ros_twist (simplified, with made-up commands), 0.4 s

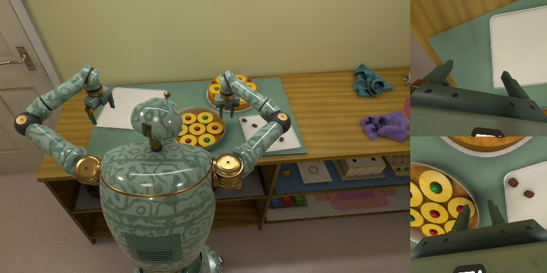R 562 -255 84, -1 0 -100, 12 -99 0, 40. L 486 307 167, 0 1 -100, 89 -46 0, 110. Base. Camera -464 -189 1078, 67 3 -75, 2 -100 -2

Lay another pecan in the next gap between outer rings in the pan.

right_twist: {linear: {x: -0.007, y: -0.172, z: 0.001}, angular: {x: -0.02, y: 0.01, z: -0.72}}
right_gripper: {position: 0.040}
left_twist: {linear: {x: 0.000, y: 0.000, z: 0.000}, angular: {x: 0.00, y: 0.00, z: 0.00}}
left_gripper: {position: 0.110}
cmd_vel: {linear: {x: 0.000, y: 0.000}, angular: {z: 0.000}}
